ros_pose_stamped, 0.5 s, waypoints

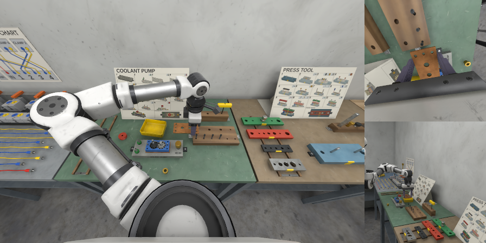R 607 -50 128, 1 0 -100, -100 4 -1, 59. Base. Head 0 49. Camera 249 0 576, 66 0 -75, 0 -100 0
pose: {position: {x: 0.6069, y: -0.0497, z: 0.1283}, orientation: {x: -0.693, y: 0.721, z: -0.002, w: 0.002}}
gripper: {position: 0.0593}
base: {forward: 0.0000, left: 0.0000, turn_left: 0.000}
head: {pan: 0.001, tilt: 0.850}

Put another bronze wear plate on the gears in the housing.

pose: {position: {x: 0.5578, y: 0.0924, z: 0.1149}, orientation: {x: -0.701, y: 0.713, z: 0.000, w: 0.001}}
gripper: {position: 0.0494}
base: {forward: -0.0002, left: -0.0001, turn_left: 0.000}
